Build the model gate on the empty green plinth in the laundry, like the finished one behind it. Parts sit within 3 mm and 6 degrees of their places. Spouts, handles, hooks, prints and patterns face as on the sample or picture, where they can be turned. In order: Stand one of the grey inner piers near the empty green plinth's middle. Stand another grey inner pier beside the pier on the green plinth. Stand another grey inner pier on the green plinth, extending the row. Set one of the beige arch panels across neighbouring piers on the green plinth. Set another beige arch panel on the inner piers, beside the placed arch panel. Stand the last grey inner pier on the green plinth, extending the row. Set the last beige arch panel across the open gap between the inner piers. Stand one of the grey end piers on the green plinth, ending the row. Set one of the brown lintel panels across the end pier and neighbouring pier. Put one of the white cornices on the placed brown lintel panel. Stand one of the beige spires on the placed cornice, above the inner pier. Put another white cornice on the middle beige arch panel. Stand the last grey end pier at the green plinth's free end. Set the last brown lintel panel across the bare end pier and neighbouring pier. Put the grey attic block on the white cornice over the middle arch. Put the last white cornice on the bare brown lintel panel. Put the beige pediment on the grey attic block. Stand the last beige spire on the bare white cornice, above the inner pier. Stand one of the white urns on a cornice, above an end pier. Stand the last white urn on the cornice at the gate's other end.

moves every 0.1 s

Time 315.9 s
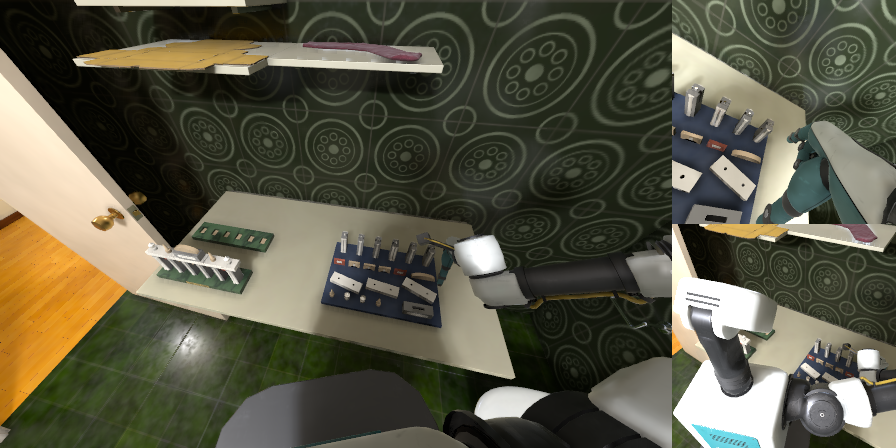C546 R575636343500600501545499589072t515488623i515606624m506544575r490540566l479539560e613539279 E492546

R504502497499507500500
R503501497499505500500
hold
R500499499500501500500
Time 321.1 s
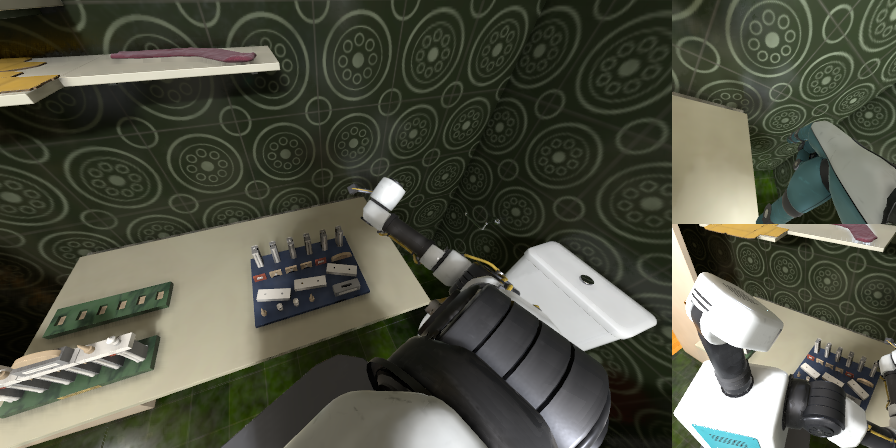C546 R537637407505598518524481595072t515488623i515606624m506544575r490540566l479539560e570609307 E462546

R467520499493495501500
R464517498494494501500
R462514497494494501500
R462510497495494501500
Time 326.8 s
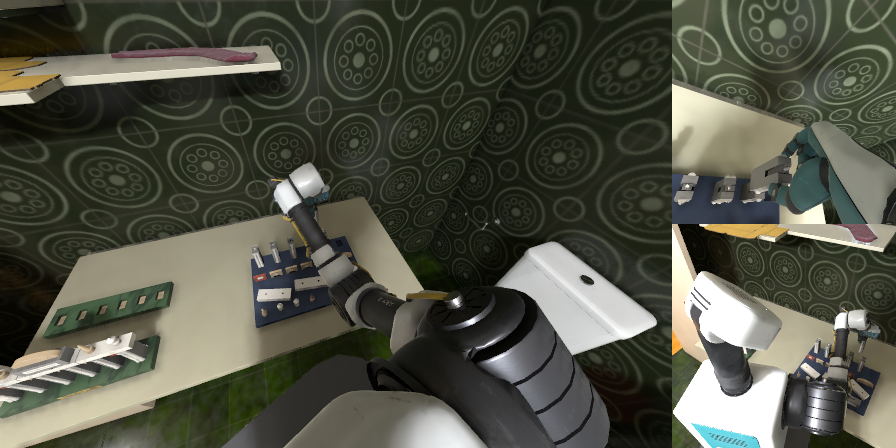C546 R475632399500600500510500600019t515523624i516569625m506545563r490542556l478542551e508617309 E462546

R446495486500503500500
R450497487500503500500
R462501490
R476504493501501500500
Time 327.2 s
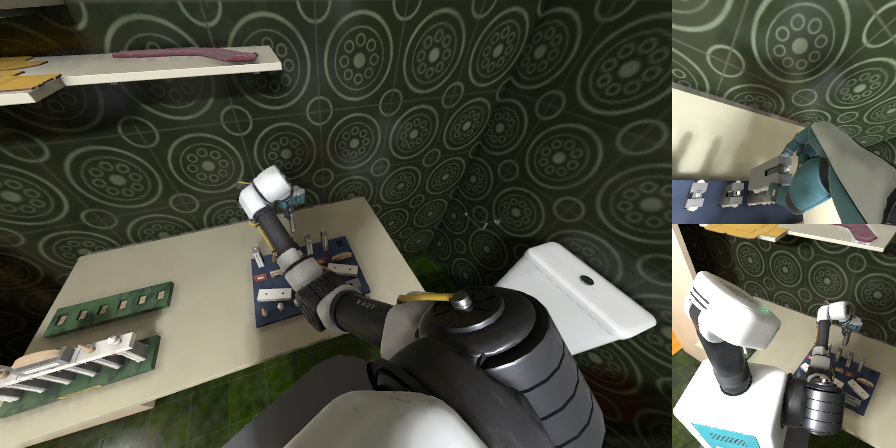C546 R457632395500600500513500599019t515523624i516570625m506545562r490542556l478542551e491612305 E462546

R490503496
R497500498
hold
hold
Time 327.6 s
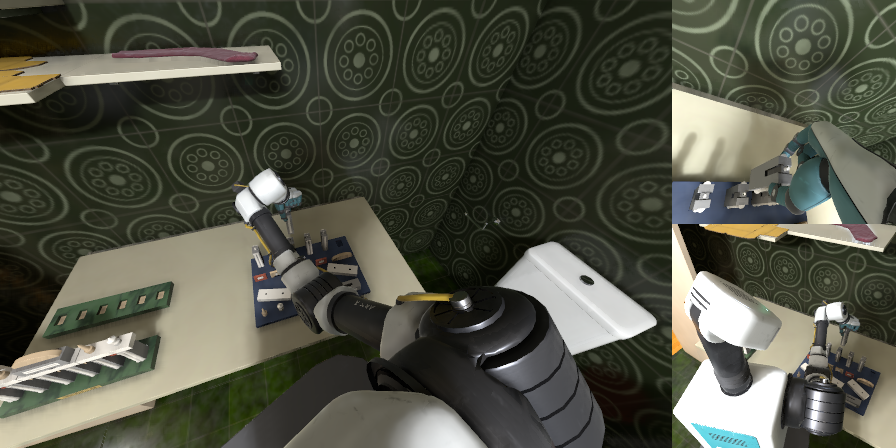C546 R455633394500600500514500599019t515523624i516570625m506545562r490542556l478542551e489612304 E462546

Rt503521495i502479494r500501500
B502504501
B505512503
B508522505
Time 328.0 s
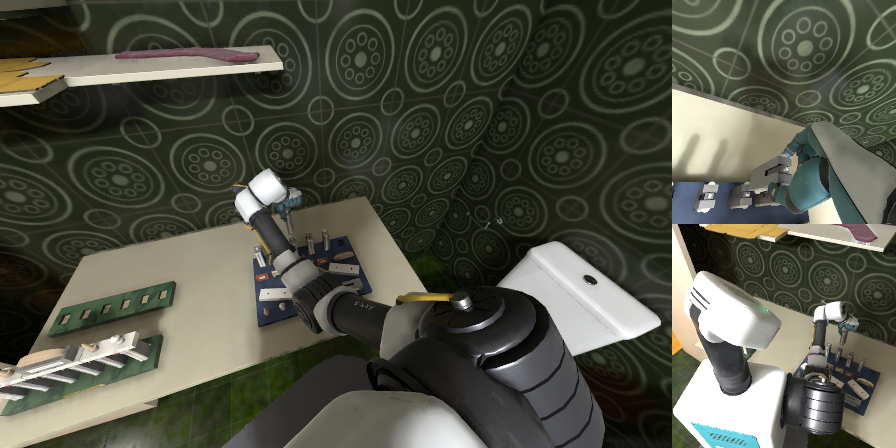C546 R454633394500600500514500599019t516523624i515570625m506545562r490543556l478542551e488611304 E462546

B511530507
B515538509
B518545510
R500498499500501500500 B520552512
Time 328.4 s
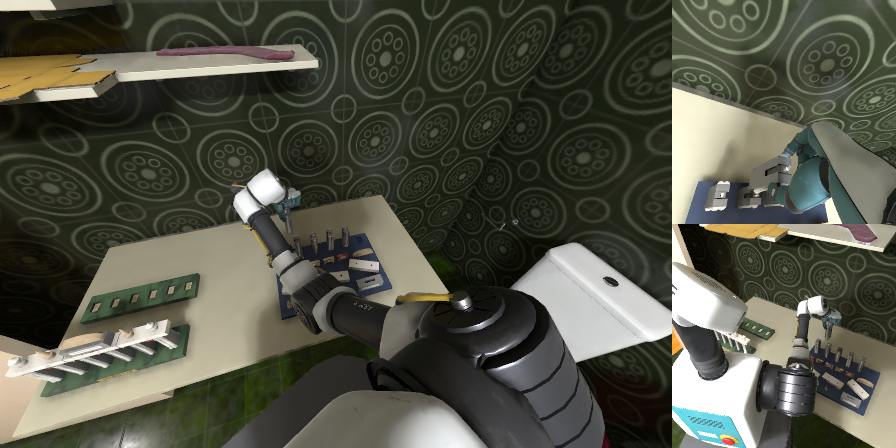C546 R454633394500600501514499599019t516523624i515570625m506545562r490543556l478542551e491611304 E462546

B521557513
R500498499 B523561515
B524564515
B524566515
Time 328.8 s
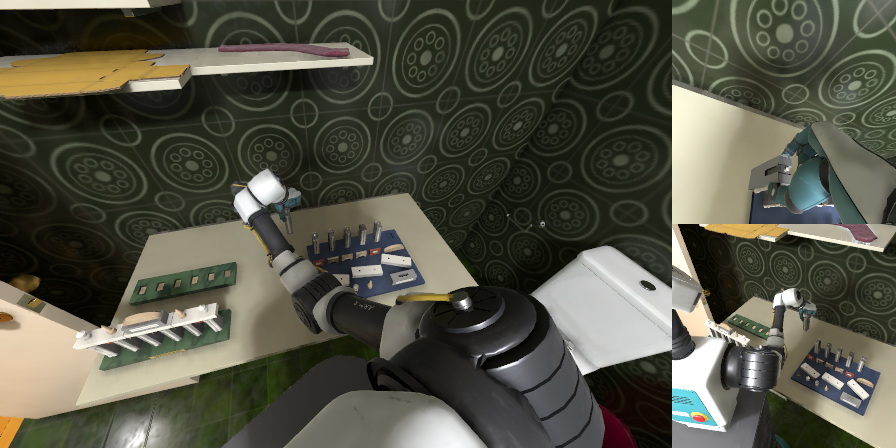C546 R455633394500600500514500599019t516523624i515570625m506545562r490543556l478542551e493611305 E462546

B525567515
B525567516
B524565516
B523562515
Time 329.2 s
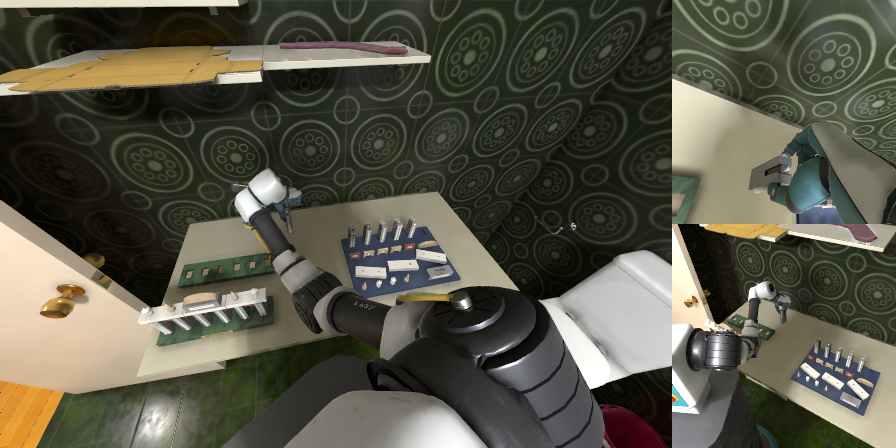C546 R455633394500600500514500599019t516523624i515570625m506545562r490543556l478542551e490611304 E462546

B522558513
B520552512
R502498499 B518546511
B515538509
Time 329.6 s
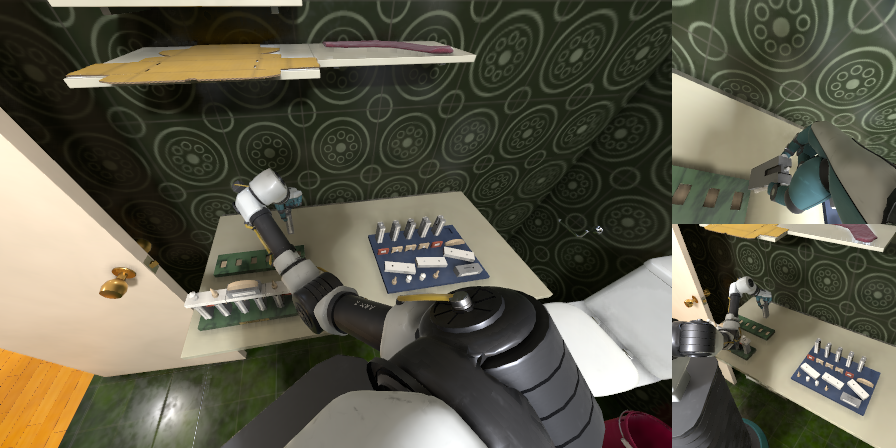C546 R456633394500600501514499599019t516523624i515570625m506545562r490543556l478542551e493612305 E462546

B511530507
B508522505
B505514503
hold
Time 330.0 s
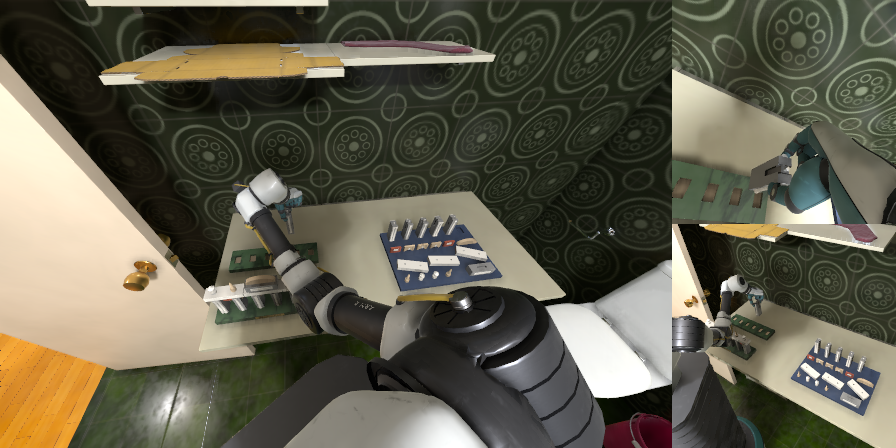C546 R456633394500600501514499599019t516523624i515570625m506545562r490543556l478542551e491612305 E462546

Rt501521494
hold
hold
hold
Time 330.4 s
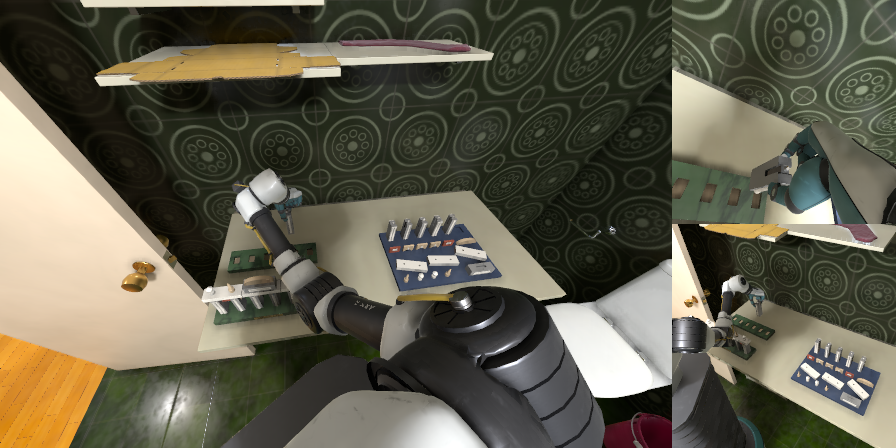C546 R455633394500600500514500599019t515523624i515570625m506545562r490543556l478542551e489612304 E462546

hold
hold
hold
hold
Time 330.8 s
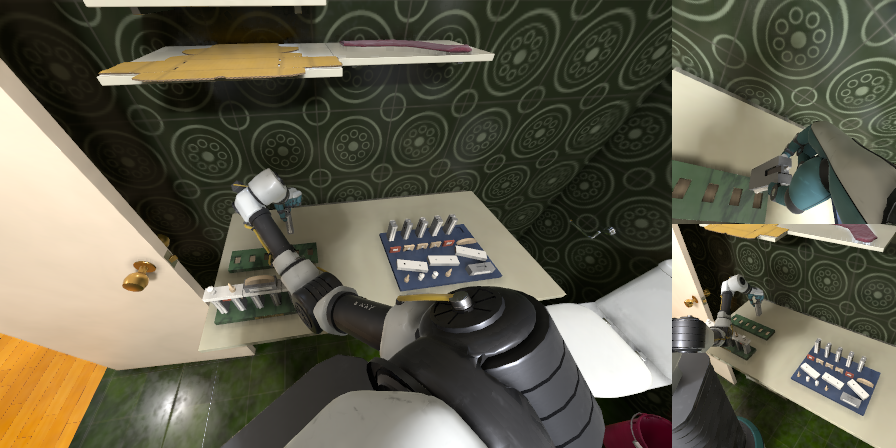C546 R455633394500600500514500599019t515523624i515570625m506545562r490543556l478542551e489611304 E462546

R500498498
R494501497
R487504495
R476510492500501500500
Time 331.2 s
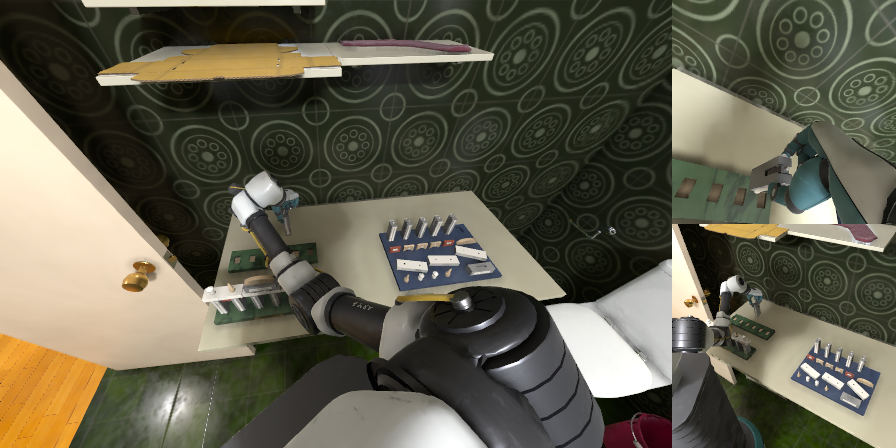C546 R451635393500600500514500599019t515523624i515570625m506545562r490543556l478542551e488611303 E462546

R468515489500502500500
R462520487500502500500
R461522486500502500500
R464526487500502500500
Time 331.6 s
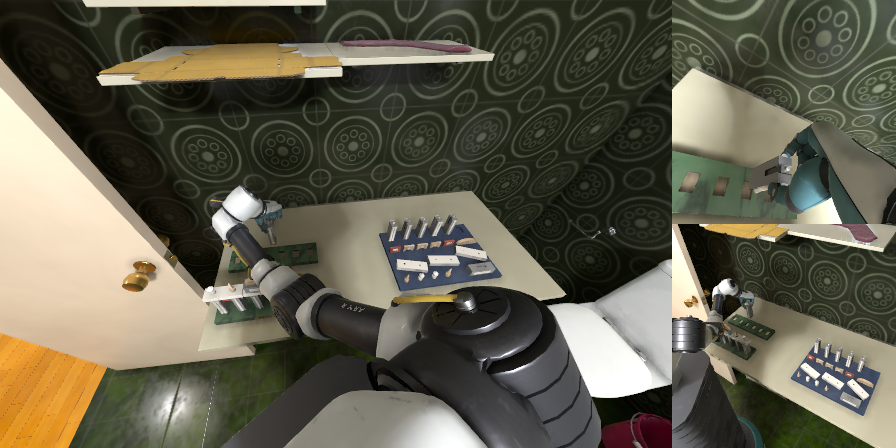C546 R436644389500600500517500598019t515523624i515570625m506545562r490543556l478542551e480607300 E462546

R470529489
R479531493501501501500
R487529495501501501500
R495524497
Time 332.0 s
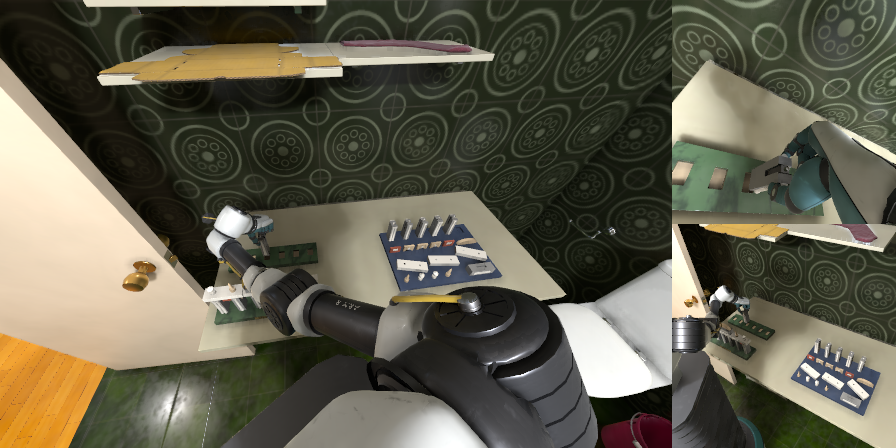C546 R428658386500600500519500598019t515523624i515570625m506545562r490543556l478542551e476603301 E462546

R498515498
R500506499500500500500
hold
hold
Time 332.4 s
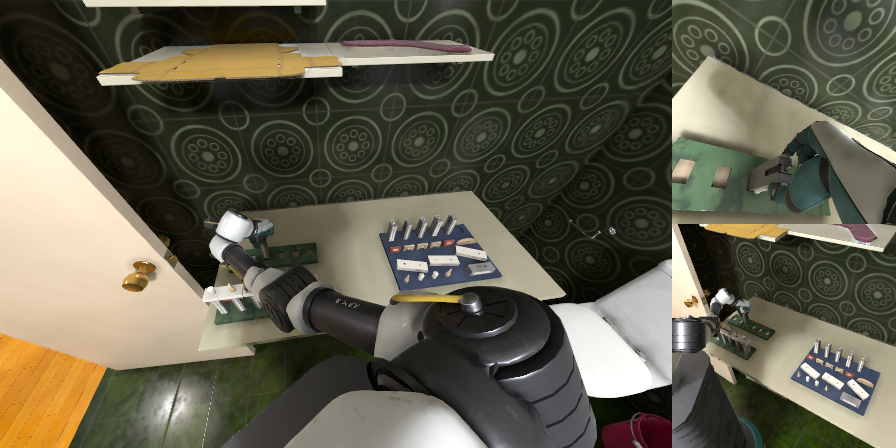C546 R428661386500600500519500598019t515523624i515570625m506545562r490543556l478542551e476602301 E462546

R500498498
hold
hold
Rt500520494
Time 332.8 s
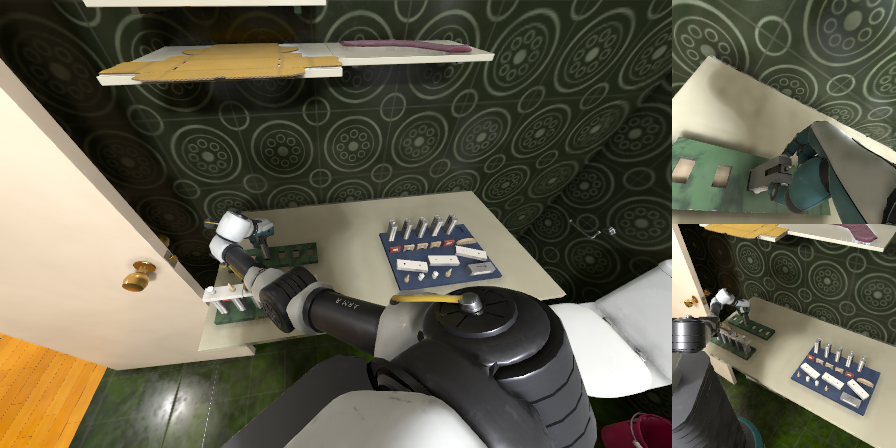C546 R428661386500600500519500598019t515523624i515570625m506545562r490543556l478542551e476602301 E462546

R500499498
R500500498
R499500498
R499501499
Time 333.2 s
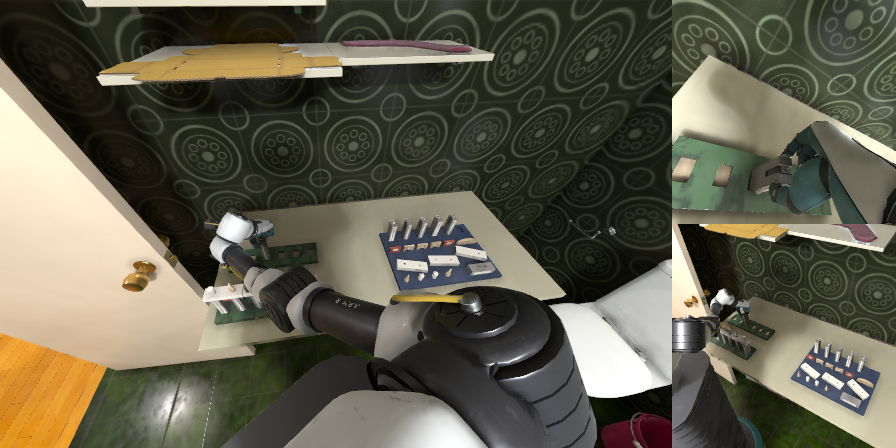C546 R428662386500600500519500598019t514523624i515570625m506545562r490543556l478542551e476602301 E462546

R500501498
R501501498
hold
hold
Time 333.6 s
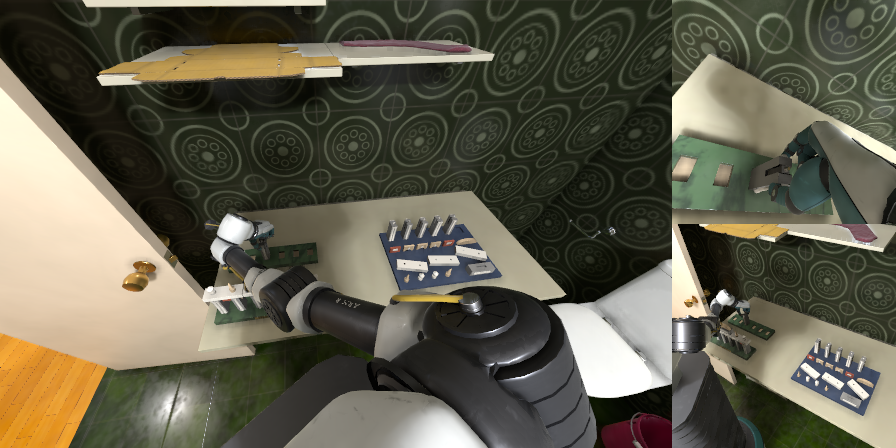C546 R428663386500600500519500598019t515523624i515570625m506545562r490543556l478542551e476602302 E462546

hold
R500500499
R500503499t501516497i502484496
R500503499t501505499i501494499
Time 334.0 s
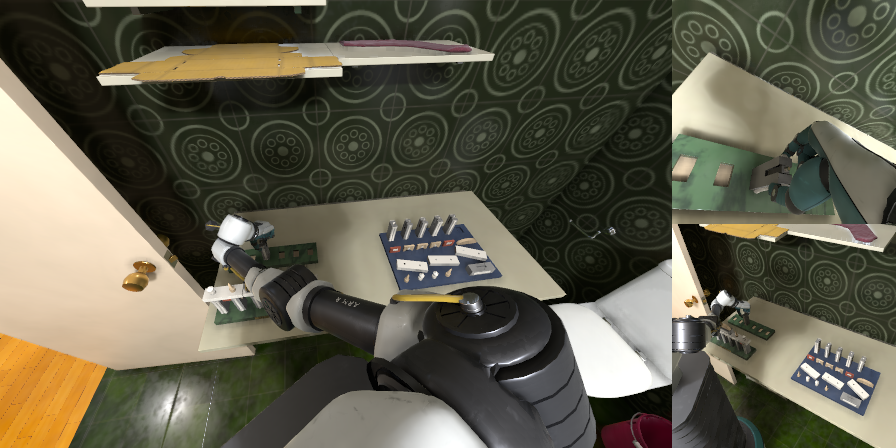C546 R428664386500600500519500598019t515523624i515570625m506545562r490543556l478542551e476601302 E462546

Rt500499500i500501500
R500498498t500497500i500503500
R500495498t500496500i500505500
R500489498t500494500i500506500m500499505r500499502l501498502
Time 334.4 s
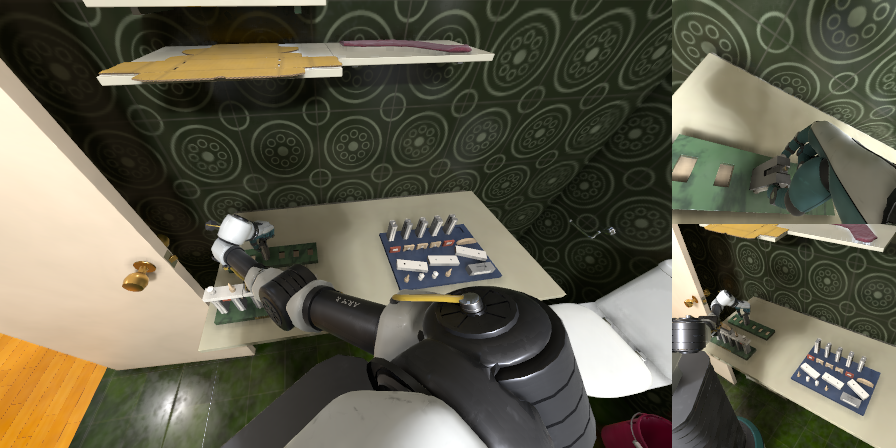C546 R428663386500600500519500598025t515519624i515574625m506545563r490543556l478542551e476601302 E462546

R501482498i500506500m500499506r500498506l500499503
R505480499m500501507r500499504l500498506
R511481501m500500506
R526485504500500499500m500500505r500500502l500500503
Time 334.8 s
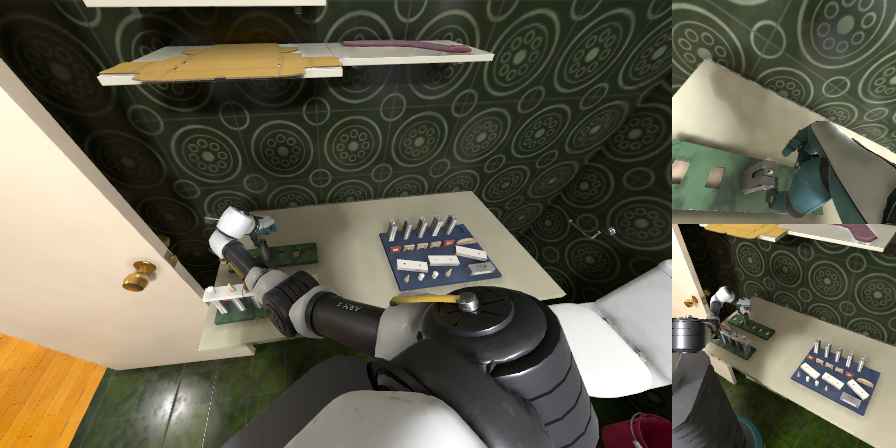C546 R431656387500600500519500598031t515515624i515579625m506544572r490541561l478539557e477604300 E462546

R540489507500500498500l501500502
R550492508500500498500m500500502r500500502
R554494509499500498500r500500502
R554495509499500497500r500500502l500500501
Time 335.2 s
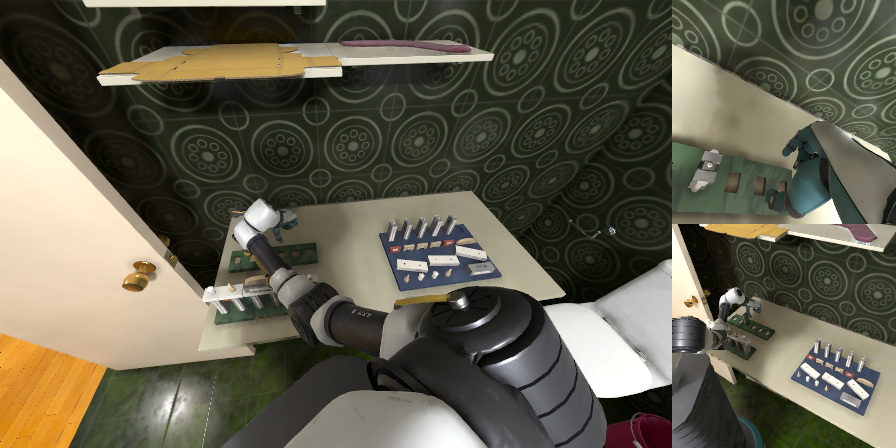C546 R449654390502600499519500598031t515515624i515579625m506544574r490541563l479539559e488614299 E462546

R553496509
R553497509500500498500r500499502
R554497509500500497500
R554497509
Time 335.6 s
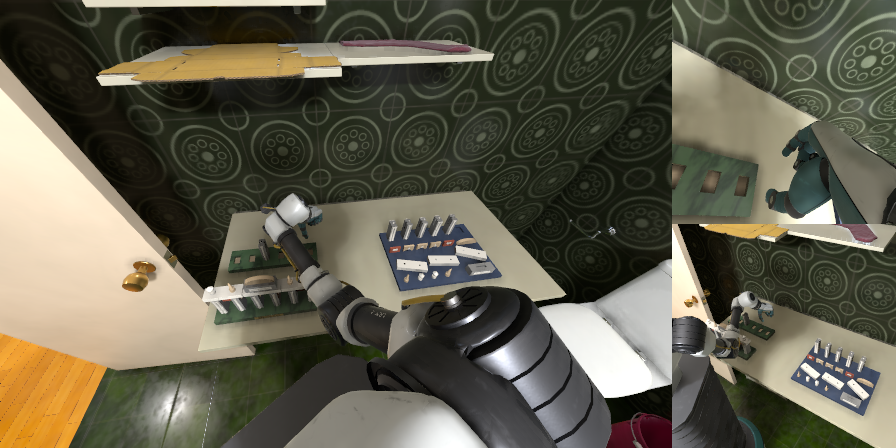C546 R475653395506600499519500598031t515515624i515579625m506544574r490540566l479539559e502620301 E462546

R554498509500501498500
R554498510500501498500
R554498510499500497500
R554498509
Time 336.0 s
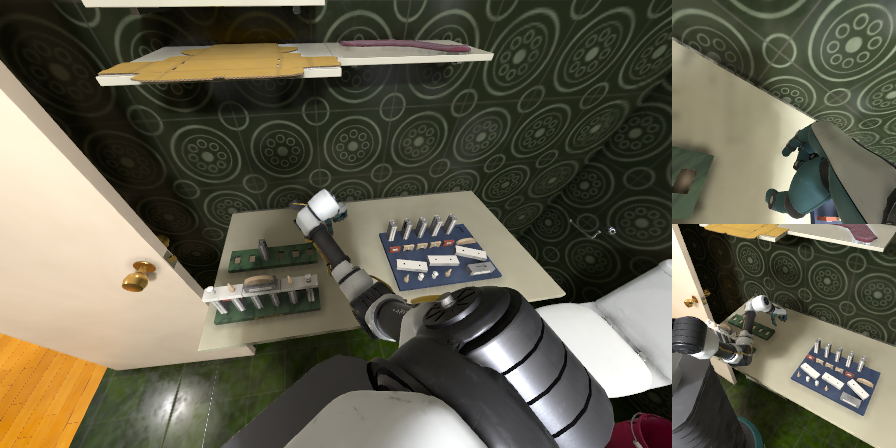C546 R497653399509600498519500598031t515515624i515579625m506544574r490540566l479539559e520623304 E462546

R554498509500500498500
R554498509500500498500
R554498509500500498500
R554499509500500498500
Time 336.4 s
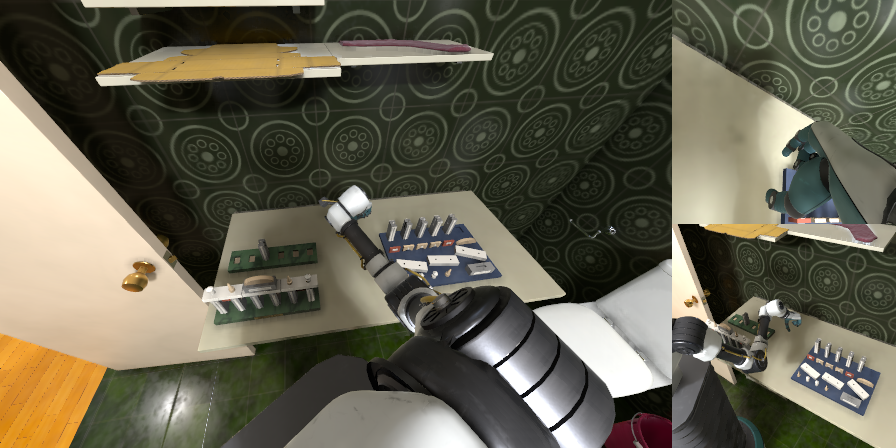C546 R517653403511599498519500598031t515515624i515579625m506544574r490540566l479539559e540621307 E462546

R554499509500500497500
R554499509
R553499509500500498500
R553500509500500498500
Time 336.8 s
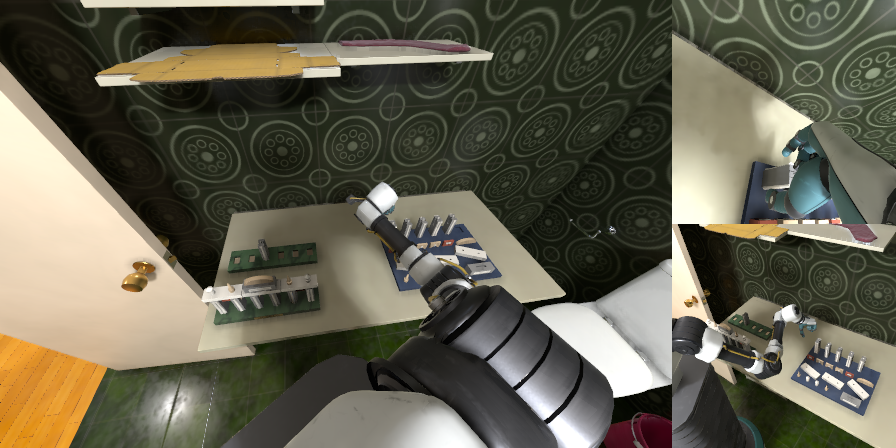C546 R543654408514599497519500598031t515515624i515579625m506544574r490540566l479539559e559614309 E462546

R553500510500500498500
R553500510500500498500
R554501509500500497500
R554502509
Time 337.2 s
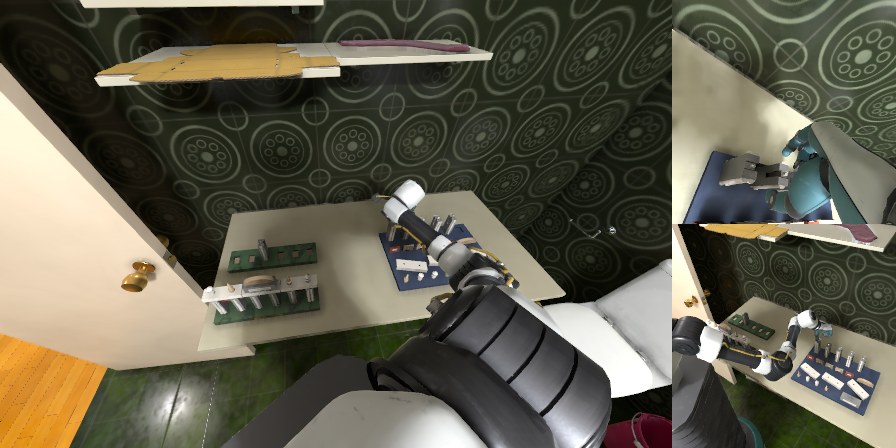C546 R566655412518598497519500598031t515515624i515579625m506544574r490540566l479539559e572604310 E462546

R553503509500500498500
R549505509500500498500
R543507507500501498500
R529510504
